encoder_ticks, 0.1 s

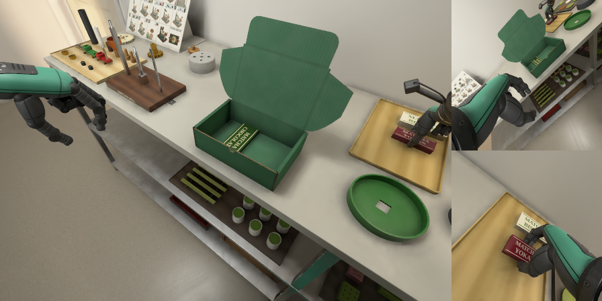R joints 36 51 -14 77 28 -72 43, 573 -539 869, 1 1 -100, 73 -68 0, 40, tips 15 19 124, 24 74 125, 6 75 125, -9 40 59, -21 40 54. L joints 22 55 10 126 86 -90 -14, 414 252 1046, 6 -6 -100, -64 76 -9, 40, tips 15 -20 124, 23 -74 125, 6 -74 125, -10 -40 66, -21 -39 59. Torso joints 253. Base. Head 0 41. Camera 133 0 1304, 67 0 -74, 0 -100 0
2459,2634,1888,2919,2368,1228,2537,40,15,19,124,24,74,125,6,75,125,-9,40,59,-21,40,54,2303,2679,2161,3481,3026,1027,1894,40,15,-20,124,23,-74,125,6,-74,125,-10,-40,66,-21,-39,59,253,0,0,2048,2047,2519

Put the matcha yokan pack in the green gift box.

2463,2633,1887,2917,2369,1224,2535,25,16,30,123,23,68,124,6,69,124,-10,41,58,-21,40,52,2305,2679,2159,3480,3026,1027,1894,40,15,-19,124,23,-75,126,6,-75,125,-10,-40,65,-21,-39,59,253,0,0,2048,2048,2519
